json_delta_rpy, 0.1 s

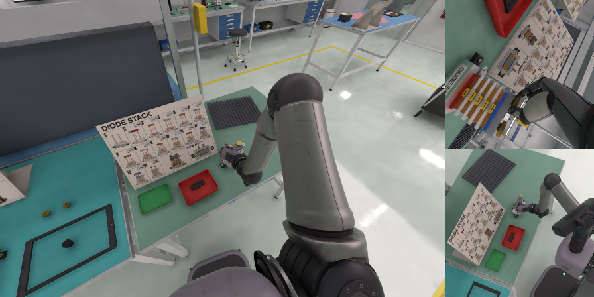R 520 -188 123, 78 -45 -42, 51 86 2, 8, tips 12 26 103, 13 56 105, 6 37 53, -9 36 47. Base. Head -18 52. Camera 122 -25 672, 58 -19 -79, -31 -95 0

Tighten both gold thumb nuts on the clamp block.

{"arm": {"thumb": {"thumb_x": -0.6, "thumb_y": -5.2, "thumb_z": 0.8}, "index": {"index_x": -0.4, "index_y": 6.3, "index_z": 0.8}}}
